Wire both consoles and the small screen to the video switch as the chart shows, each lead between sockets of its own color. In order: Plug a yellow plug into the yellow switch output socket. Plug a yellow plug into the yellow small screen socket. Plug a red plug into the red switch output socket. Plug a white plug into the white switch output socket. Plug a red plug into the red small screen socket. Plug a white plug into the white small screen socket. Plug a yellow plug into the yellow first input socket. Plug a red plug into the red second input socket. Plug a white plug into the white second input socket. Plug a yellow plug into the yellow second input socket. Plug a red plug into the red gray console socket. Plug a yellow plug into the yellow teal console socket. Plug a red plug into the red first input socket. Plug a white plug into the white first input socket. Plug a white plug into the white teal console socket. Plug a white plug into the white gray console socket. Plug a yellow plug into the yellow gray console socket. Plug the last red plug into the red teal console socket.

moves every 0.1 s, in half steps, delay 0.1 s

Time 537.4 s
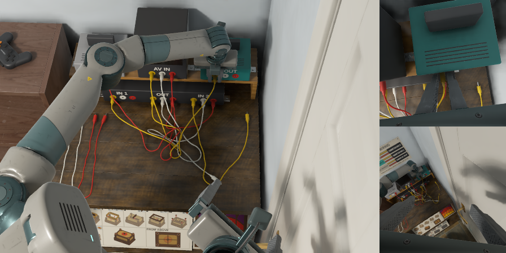C556 R517714349521569569574536442128e508699224 L510849532501596527600500496020e435768477

L494456481
L479446460500502500500
L457454442500504500500
L419472440500506500500
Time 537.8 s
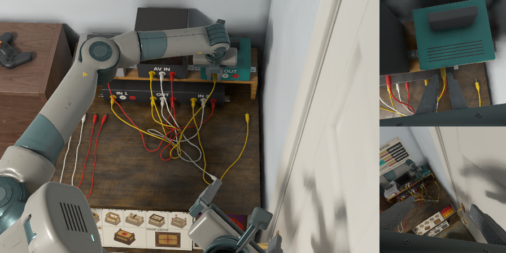C556 R517714349521569569573536442128e508699224 L509843529501596527600500495020e432764478

L387484452500508500500e370462533
L364494465497508500500
L355498470497508500500
L353500471496508501500
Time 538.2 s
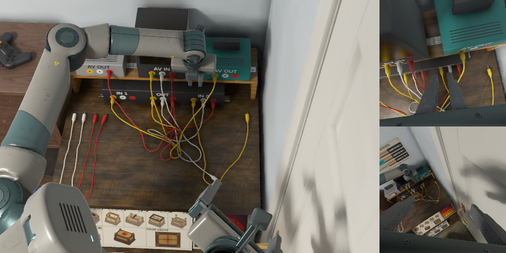C556 R517714349521569569574536442128e508699224 L492841521503596528600500491020e412757483

L353500471498508501500
L355500470498506501500
L356500471498506501500
L362500472497506500500e364500483
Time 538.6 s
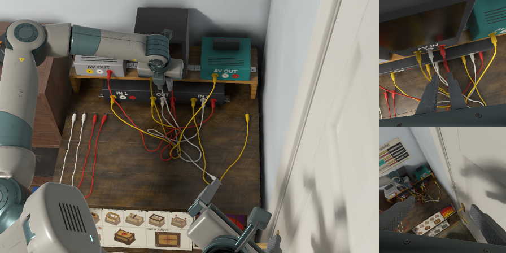C556 R517714349521569569574536442128e508699224 L465841516504596527599500486020e380756485

L371500474498506501500e373502478
L395500477498506501500
L422500483
L454498490
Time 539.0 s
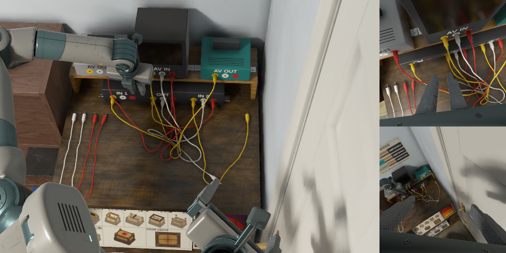C556 R517713349521569569574536442128e508699224 L448841513505596527599499483020e364756482

hold
L493498495498500501500
hold
hold
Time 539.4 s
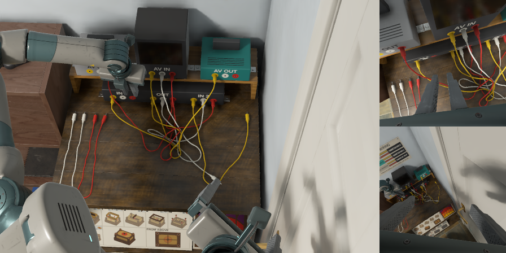C556 R517714350521569569574536442128e508699224 L444841512505596526598500482020e359757480

hold
hold
hold
L502498499
hold
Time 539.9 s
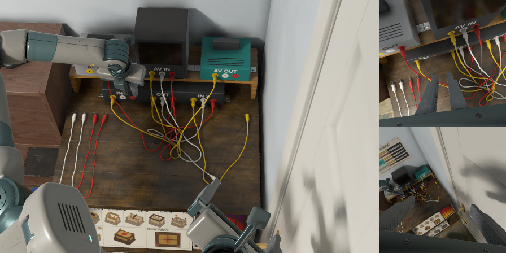C556 R517714350521569569574535442128e508699224 L444841512505596526598500482020e359757480

hold
hold
hold
L478498493500502500500
L455498488
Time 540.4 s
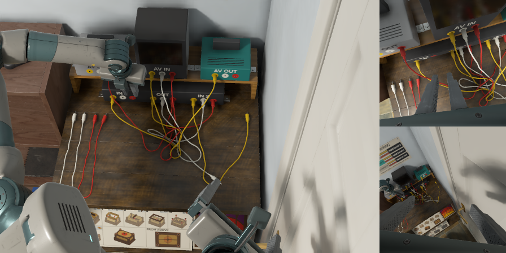C556 R517714350521569569574535442128e508699224 L444841512505596526598500482020e359757480

L423496482500502500500
L401498477500504500500
L384504476
L382518480502504499500
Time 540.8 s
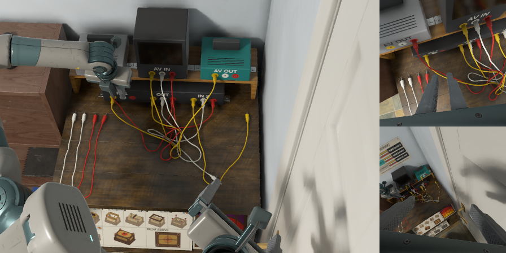C556 R517714349521569569574536442128e508699224 L429841509505596526598500480020e344760475

L404548490500504500500
L435580504500506500500
L468600515e495522497
L489602520501504502500
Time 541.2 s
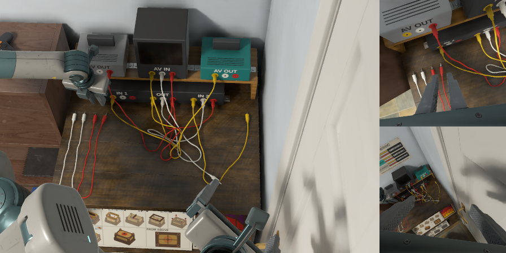C556 R517713349521569569574535442128e508699224 L416852509506596526597500478020e333766469

L502584517
L503560513
L502534506502502499500
hold
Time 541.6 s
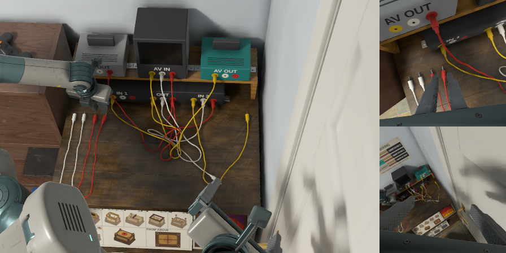C556 R517714350521569569574535442128e508699224 L416864512506596526597500477020e336767471

hold
hold
hold
hold
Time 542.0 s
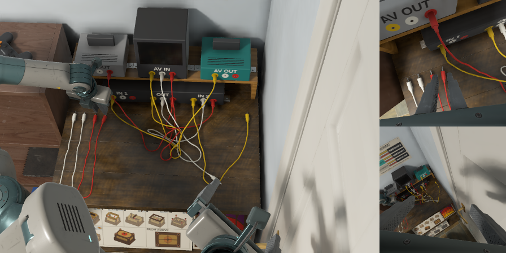C556 R517714350521569569574535442128e508699224 L416865512507596526597500476020e336768471

hold
L499516498498500501500
L499536498496500501500
L499556498491500502500
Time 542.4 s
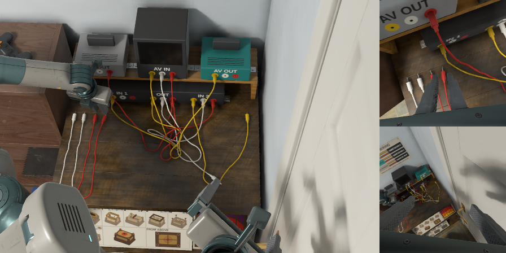C556 R517714349521569569574535442128e508699224 L416867512506597525597500476020e338768472

L502564499491502502500
L502560499493502501500
L500548497496502501500
L500528497
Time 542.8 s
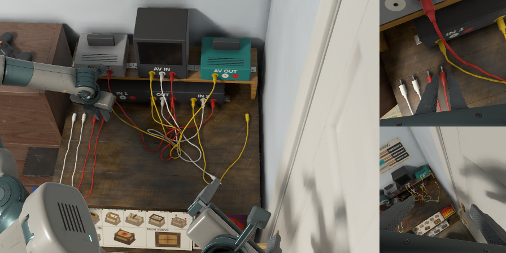C556 R517714350521569569574535442128e508699224 L416877512505598521597500475020e341771474

L499514496498500501500
hold
hold
L499498498
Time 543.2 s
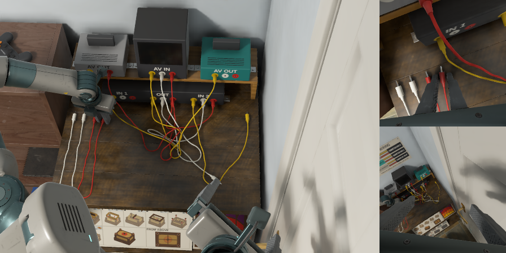C556 R517714350521569569574535442128e508699224 L416880512505598520597500475020e343772475

L499498498500500500480
hold
hold
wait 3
L499474493e493486498
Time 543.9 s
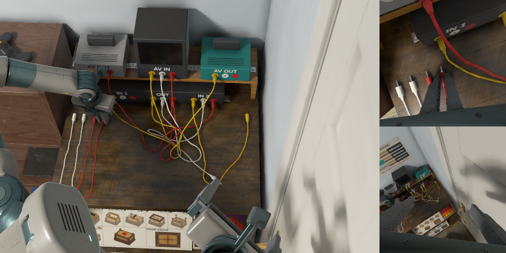C556 R517714350521569569574535442128e508699224 L416880512505598520597500475011e343772475

L498450489
L496420483500498500500
L494402478500496500500
L493384474500494500500
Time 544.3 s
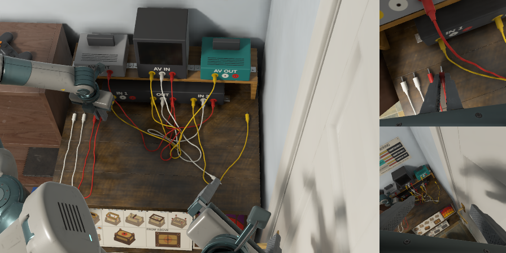C556 R517714350521569569574535442128e508699224 L416869510505598520597500476011e338768472

L495374473498492501500
L506368482498490501500
L520374496498490501500e503464500
L548404525498490501500e544458523
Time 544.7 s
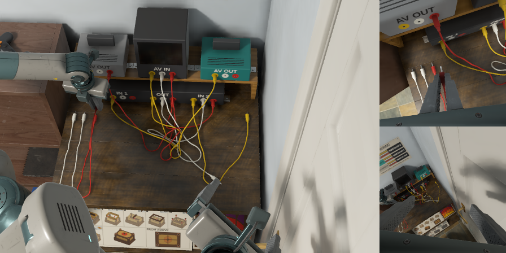C556 R517714349521569569574535442128e508699224 L416851507504598520598500480011e334766470

L574438552498490501500
L595472573500490500500
L601496579500490500500
L591530572502490499500
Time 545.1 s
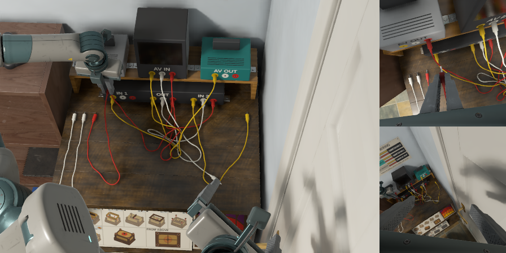C556 R517714350521569569574535442128e508699224 L428841516503598519599500486011e344759475

L574564555502490499500e600510535
L546598529503490500500
L522618507503492500500
L506624492502492499500
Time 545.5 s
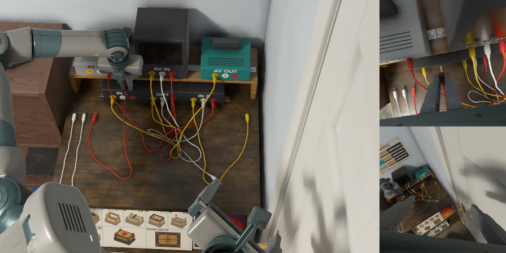C556 R517714350521569569574536442128e508699224 L439855524500598519600501492011e364762482

L499618487502494499500
L496596490
L498570494502498499500
L499540498
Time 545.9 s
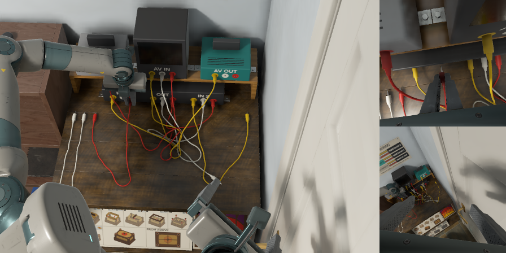C556 R517714350521569569574535442128e508699224 L439871523500598520600501495011e367768483

L500518503
L500504506
L499498508
L501498510
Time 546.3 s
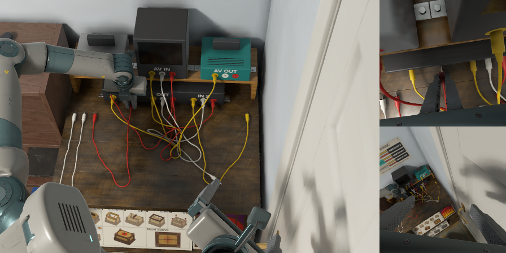C556 R517714349521569569574535442128e508699224 L440875524501598520600500495011e368771483

L501498513
L501498510
hold
hold
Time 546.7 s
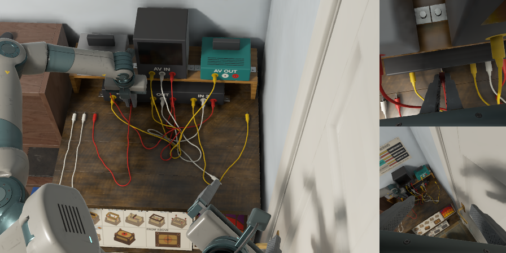C556 R517714349521569569574536442128e508699224 L440875525501598519600500495011e369771484

hold
hold
L501500513
L500498521
L500500527
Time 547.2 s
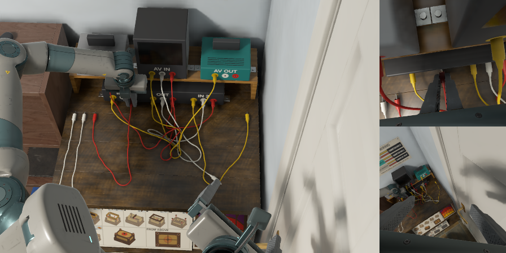C556 R517714349521569569574536442128e508699224 L440875526501598520600500496011e369771484

L501500528e513498502
L501500528
L500500518
L501500507
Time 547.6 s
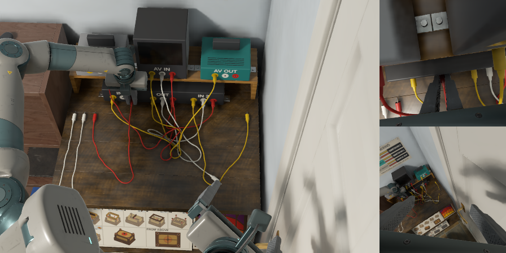C556 R517714349521569570574536442128e508698224 L440875528500598518600501495011e371771484

L500500497
L499498496
hold
L499498496
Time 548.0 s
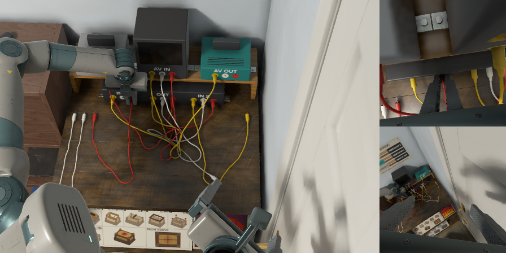C556 R517714350521569569574536442128e508698224 L440875528500598520600500496011e370771484

hold
hold
hold
L500498497500500500510
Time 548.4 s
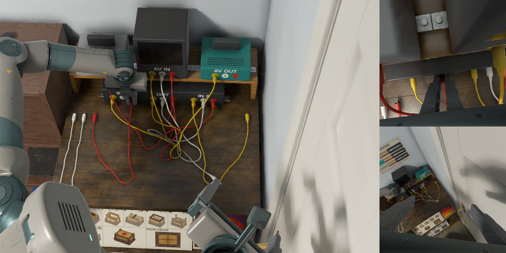C556 R517714350521569569574535442128e508699224 L440875528501598520600500495011e369771484

L499498498500500500509
L500498500
hold
hold
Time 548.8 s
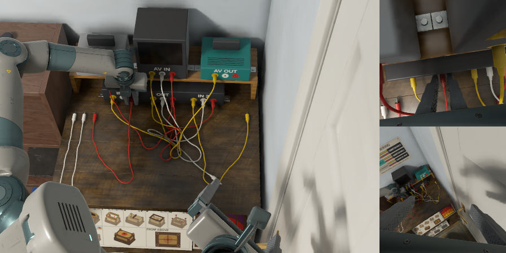C556 R517714349521569569574535442128e508699224 L440875528501598520600500496020e369771484

hold
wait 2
L499474493
L499450487
L498418483
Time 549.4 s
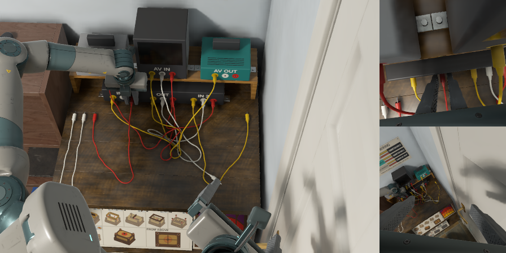C556 R517714350521569569574535442128e508699224 L440873528501598520600500495020e369770484

L497396479
L495378473498498501500e474446491
L491370468e468442488
L470382465
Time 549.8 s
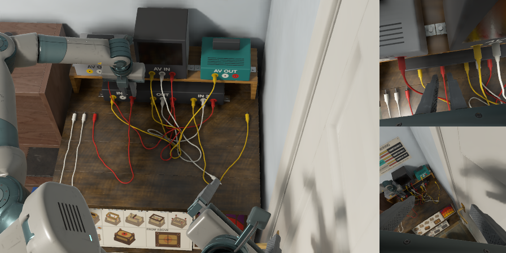C556 R517714349521569569574535442128e508699224 L439856524501598520600500496020e364764483

L449404465
L437438470
L441468475
L460486484
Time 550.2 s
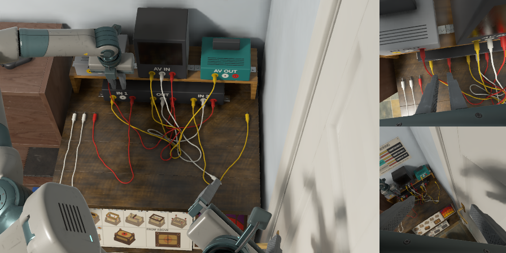C556 R517714349521569569574536442128e508699224 L432842519501598520600500496020e354758479

L481496490498500501500
L495496497
L500498497498500501500
hold
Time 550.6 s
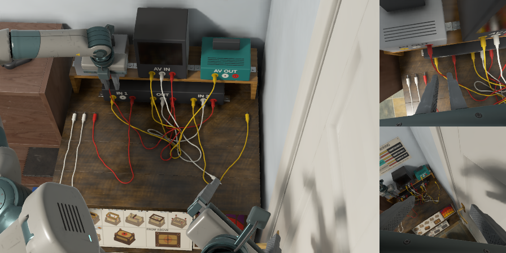C556 R517714350521569569574535442128e508699224 L428841518500598519600501496020e350758477

hold
L479496491
L456496486
L425498478
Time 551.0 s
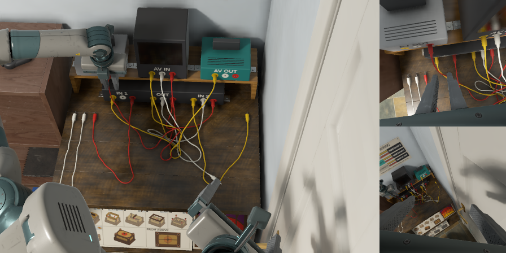C556 R517714350521569569574536442128e508699224 L426841517500598519600501496020e347759476

L403500470498498501500
L386506466
L383516466
L401548477498500501500
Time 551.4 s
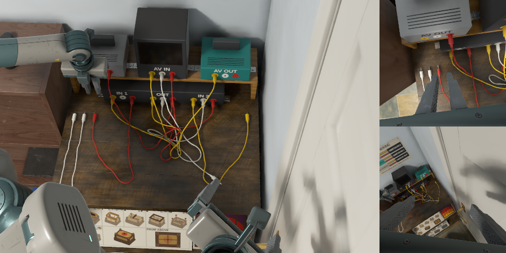C556 R517714349521569569574536442128e508699224 L411841513499598519600501497020e336762471

L427578492
L459600504e491518492
L481602511498500501500e514510509
L494586511
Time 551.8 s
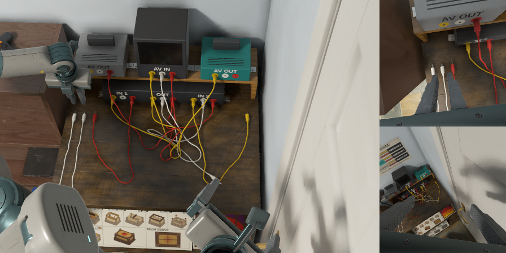C556 R517713350521569569574535442128e508698224 L399856512499598518600502497020e327767465

L498562507
L500534503
hold
hold
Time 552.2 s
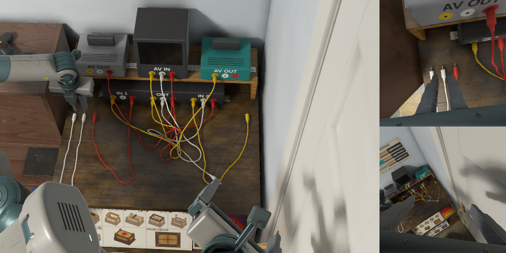C556 R517714350521569569574535442128e508699224 L399865514499599517600502497020e329768466

hold
hold
hold
hold
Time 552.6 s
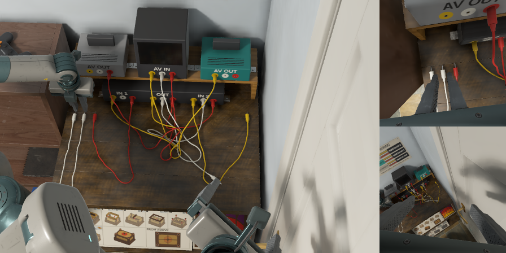C556 R517714350521569569574535442128e508698224 L399865514499598517600502497020e329768466

L500516497
L499536496
L499556496
L499564496500502500500
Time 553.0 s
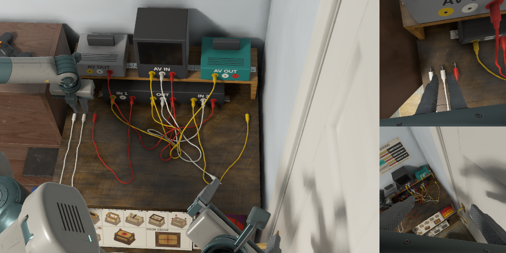C556 R517714349521569569574535442128e508698224 L399869514499598517600502497020e330769467

L499560496
L497548497
L500528497
L500512497
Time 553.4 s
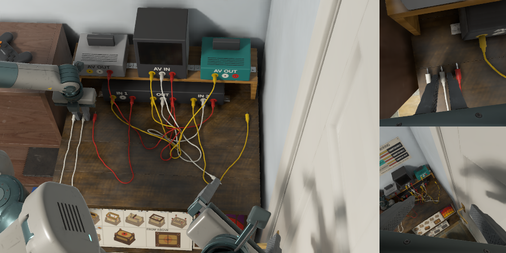C556 R517714350521569569574535442128e508698224 L399879513499599517600502496020e333771469

hold
hold
L500498497500500500480
hold
hold
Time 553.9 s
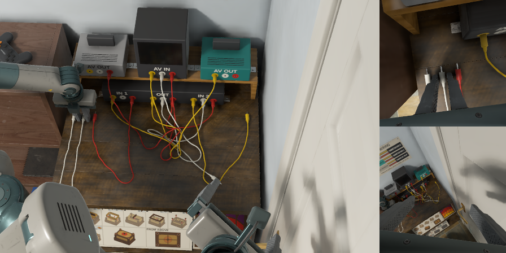C556 R517714350521569569574535442128e508699224 L399880513499599517600502496012e333771469

hold
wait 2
L503476495
L508454491
L529434485
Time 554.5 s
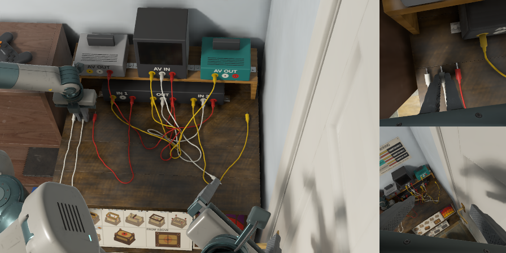C556 R517714350521569569574535442128e508698224 L399877513499599517600502496011e332771469

L548424482
L545406479500500500500
L530384479
L516368478
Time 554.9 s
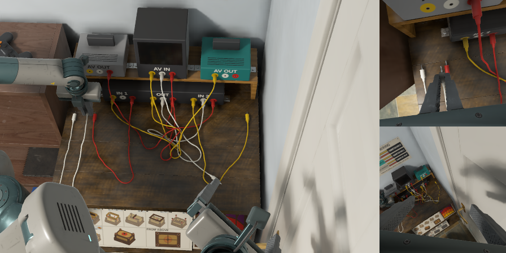C556 R517714350521569569574535442128e508698224 L405865511499598517600502496011e333769469

L515366484
L539388508
L568418539499500498500
L595454566e597464554
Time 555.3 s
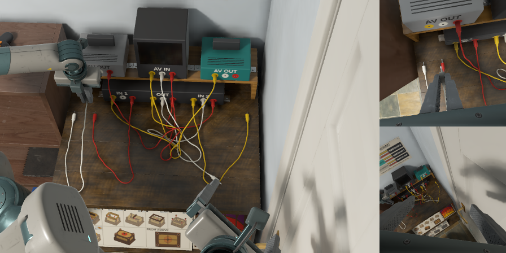C556 R516713349521569569574535442128e508699224 L410845510500598518600501496011e331765468

L604486577
L597524572
L583558555
L553594531
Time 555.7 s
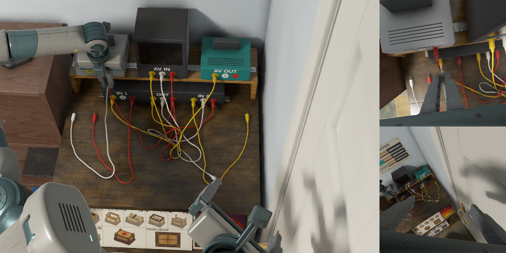C556 R517714350521569569573536442128e508699224 L426844522499599516600501496011e348760477

L528616508
L508626493
L499622487e521542509
L498600489
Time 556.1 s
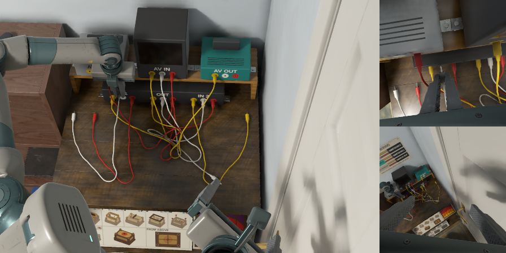C556 R517714349521569569574535442128e508699224 L431865524500599517600501496011e359768481

L498574494
L499542498
L498518501
L500504506
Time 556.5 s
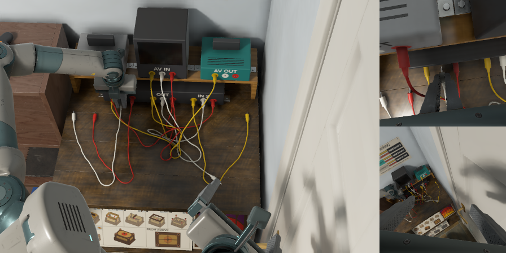C556 R517714350521569569574535442128e508699224 L431875524500599517600501496011e361771482

L499498508
L501498513
L501498513
hold
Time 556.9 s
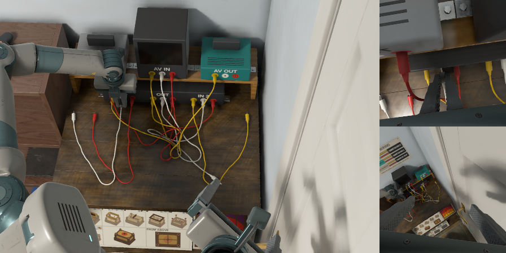C556 R517714349521569569574536442128e508699224 L431875525500599517600501496011e361772482

L499498508502500499500
hold
hold
hold
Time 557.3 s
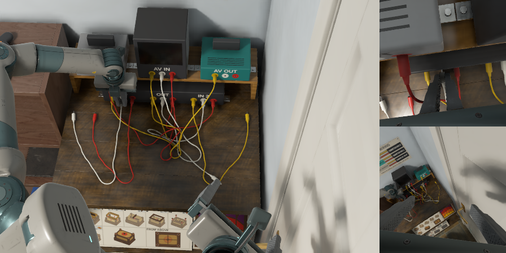C556 R517714349521569569574536442128e508699224 L431875526500599516600500496011e362772482

L501498513
L500498521
L501498528
L501498528
hold
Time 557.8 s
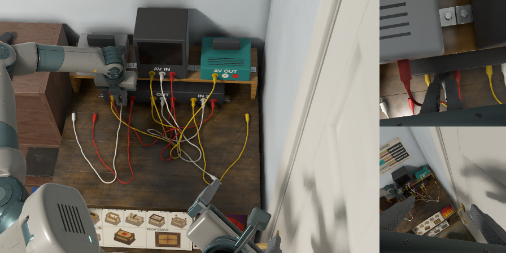C556 R517714349521569569574536442128e508699224 L431875527500599515600500496011e363772482

hold
L500500506
L499500496
L500498494
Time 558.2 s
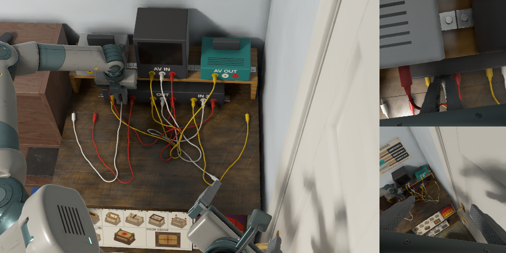C556 R517714349521569570574536442128e508699224 L431875528500599515600501496011e363772482

hold
L500498494
hold
hold
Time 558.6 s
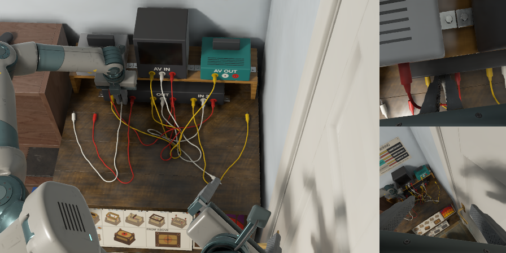C556 R517714350521569569574535442128e508699224 L431875528500599517600500496011e362772482

hold
L500498497500500500510
L500498497500500500509
L499498498
